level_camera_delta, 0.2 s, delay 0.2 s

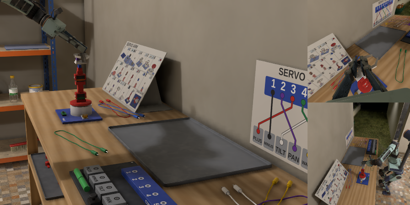R -320 215 1771, 81 57 -12, -14 -1 -99, 13. Base. Camera 540, 0 25 97, 100 -1 0

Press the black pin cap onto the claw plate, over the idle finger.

R500510501500500500487
